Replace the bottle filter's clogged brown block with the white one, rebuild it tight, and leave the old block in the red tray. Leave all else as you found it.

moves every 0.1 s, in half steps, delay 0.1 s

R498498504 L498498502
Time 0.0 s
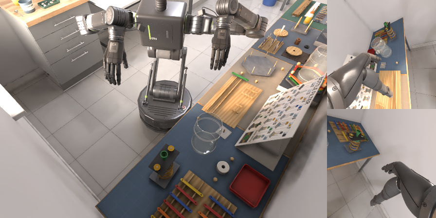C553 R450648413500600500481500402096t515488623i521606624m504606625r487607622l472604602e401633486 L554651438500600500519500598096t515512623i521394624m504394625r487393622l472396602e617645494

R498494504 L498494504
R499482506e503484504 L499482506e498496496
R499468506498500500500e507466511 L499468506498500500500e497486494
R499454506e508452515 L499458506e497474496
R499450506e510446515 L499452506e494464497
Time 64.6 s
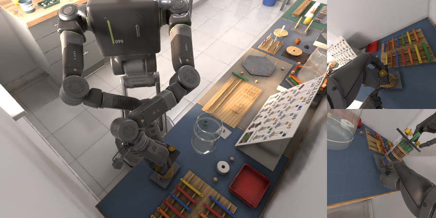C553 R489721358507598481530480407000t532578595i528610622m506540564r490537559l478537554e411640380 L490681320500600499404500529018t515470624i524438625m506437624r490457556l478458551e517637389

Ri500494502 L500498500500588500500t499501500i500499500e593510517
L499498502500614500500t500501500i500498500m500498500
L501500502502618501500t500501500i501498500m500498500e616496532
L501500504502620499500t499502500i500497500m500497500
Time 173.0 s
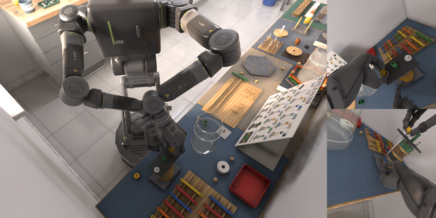C553 R489721358507598481529480407000t532578595i529610621m506540564r490537559l478537554e411640379 L503681338500600500415500553019t513471624i524436625m506437624r490460561l479460555e545605391

L501496498500394500500t505485496i499505499m500505498r500500497l500500498
L500496500499416498500t505484495l500500498
L500496500501454498500r500499498l500499498
Li499506498
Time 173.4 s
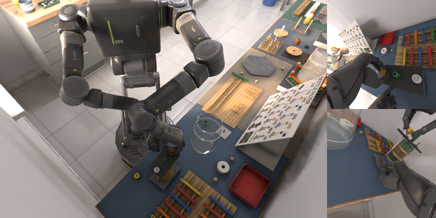C553 R489721358507598481529480407000t532578595i529610621m506540564r490537559l478537554e411640379 L503681338500600500400500500018t514469624i524435625m506438624r490460558l479460553e534610387

Ri498487504 Lt504486496r500499498l500499499
Lr499499499l500499499
Lt503489497i499505499m500504499
Lt501496499i500502500m500501500r500500501
Ri498486504 L502496499498506499500t500501500i500499500m500499500l500501501
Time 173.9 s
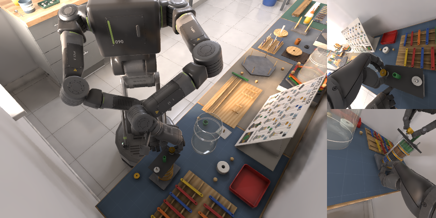C553 R490721358507598481529480407000t532578595i529610621m506540564r490537559l478537554e411640379 L503681338500600500400500500019t514470624i524435625m506437625r490459557l478459551e534610387

L502496499498536499500t500501500i500499500m500499500
L502498499500568500500t500501500i500498500m500498500e540470513
L500498500500588500500t501501500i500497500m500497500
L499498502500592500500t500501500i500498500
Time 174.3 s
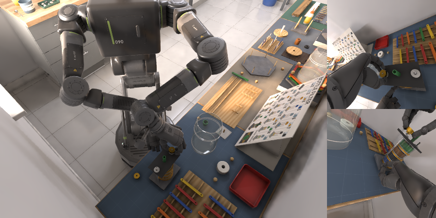C553 R490721358507598481530480407000t532578595i529610621m506540564r490537559l478537554e411640379 L504681338500600500407500537024t514473624i524433625m506435625r490459558l478460552e541605389

L499498504500590500500t500501499
L501498504500584500500e563478534
Ri498486505 L499498502500556500500
L498498501500524500500t500501500m500499500r500500502l501500502
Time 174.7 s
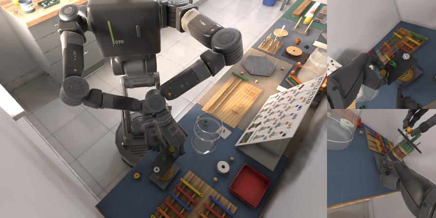C553 R490721358507598481529480407000t532578595i529610621m506540564r490537559l478537554e411640379 L504681338500600499440501580026t514474623i524432625m506433625r490459558l478460552e552602395

hold
L498498501500500500500m500499500r500501503l501501502
Li500499500m500499500r500502503l500502503
Lr500502503
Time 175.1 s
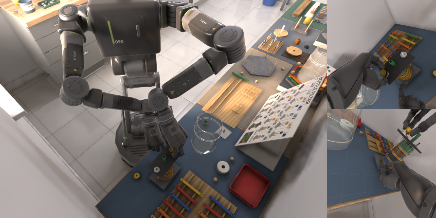C553 R490721358507598481529480407000t532578595i529610622m506540564r490537559l478537554e411640379 L504681338500600500442500581028t514475624i524432625m506432625r491460561l479461555e552602395

Ri498486503 Lt501497501i500504501m500504501r499500505l500500505
L498498501500498500500
Ri499487503 Lt501497501i500505500m500504500
L498498501500498500500t501500500m500501499r500499501
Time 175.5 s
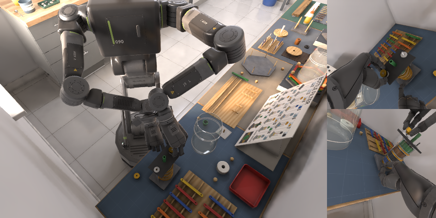C553 R490721358507598481529480407000t532578595i528609621m506540564r490537559l478537554e411640379 L504681338500600500441500581022t515473625i524436626m506436626r490460566l479461560e552602395

Ri499488503 L498498501500476500500t501495499i500504499m500502499r500499499l500500499
L498498499500438500500t501489497i499506498m500504498r500500497l501500497
L498498499500408500500t501492498i499504499m500503499r500500497e435524466
L498498499500398500500r500500497
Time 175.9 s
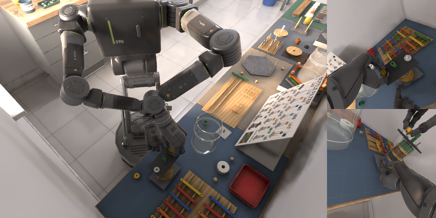C553 R490721358507598481529480407000t532578595i529610621m506540564r490537559l478537554e411640379 L504681338500600500417500555019t514472624i524438625m506438624r490460564l479461557e545605391

L498496501498396499500t503491498i499503499r500500497l501500497e433524473
L499496502498396499500t503489497i499504499m500503499
L500496500501396498500t503487496i499505498m500504498r500500497
Ri499488504 L500500500500396500500t503486496i499507498m500505498r500499497l500500498
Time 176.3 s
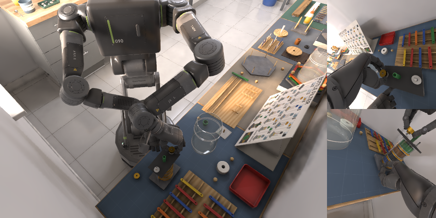C553 R490721358507598481529480407000t532578595i529609621m506540564r490537559l478537554e411639380 L503681338500600500401500487019t514471624i523437625m506438624r490460561l479461555e532611386

L500498500500416500500t503485496i499508498m500506498l500500498
L502498501500454500500r500499497l500499498
Lt502486496i499508497l500499498
Lr500499498
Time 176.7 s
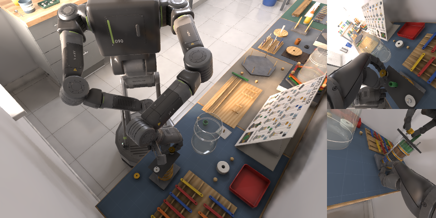C553 R489721358507598481529480407000t532578595i529610621m506540564r490537559l478537554e411640380 L503681338500600500413500451018t515470624i523437625m506438624r490459557l479460552e527615385

Ri498488504
R496508505 L500496500t502488497i499507498r500499499l500499499e498488499
R496496505 L500484500i499506498m499505498r499498499e497478497
R494484509 L500468500t502490497e497464497
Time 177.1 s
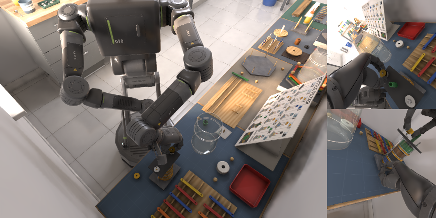C553 R490721358507598481530480407000t532578595i529609622m506540564r490537559l478537554e411639379 L503680338500600500413500451018t514471624i524437625m506438624r490458556l478459551e526613385

R490468520e497490495 L499450502t502490498i499505499m500504499l500499500e500454500
R486454536i499490502e486474490 L498440501500502500500t502491498e499454502
R476446551i500503499 L486446496500514500500t501493498i500504499m500502499
R461446558i501508498 L476458489500526500500t500495499i500504499m500502499
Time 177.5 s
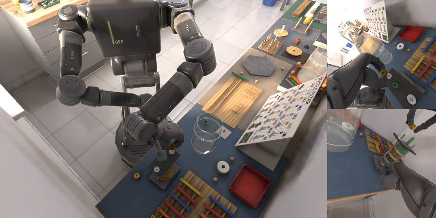C553 R487713364506598483530482406000t532578595i527597625m506540564r490537559l478537554e408635377 L503670337500600500411500454019t515471624i524437625m506438625r489457556l478458551e526605385

R440444538i501510497 L467476485500536500500
R421440508i501509497 L465492482500540500500t500495499i499503499r500500501l501501501
R409436484 L466502480500540500500
R406438479 L468504481500540500500
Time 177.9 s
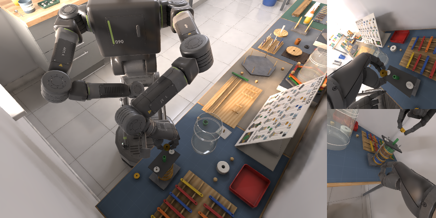C553 R471700367506598483530482406000t532578595i529609622m506540564r490537559l478537554e394626375 L496668333500600500402500482019t515472624i524437625m506438625r490457557l478459552e522603385

R406436479 L468502481498540499500
R408438479 L467502483498540499500
R410436480 L467502483498540499500e482490499
R408436479 L470504481500540500500
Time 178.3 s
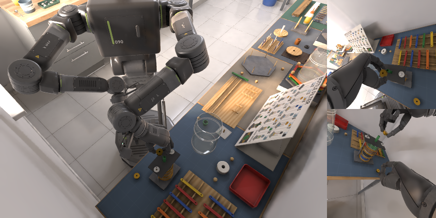C553 R452688362506598483530482406000t532578595i529610622m506540564r490537559l478537554e374614378 L489669329500600500400500510019t515472624i524437625m506438625r490457557l478459552e519602384

R408436479 L470502481500540500500
R409436477 L470504481500540500500
R411436478 L469504483500540500500
R412438480 L469504483500540500500
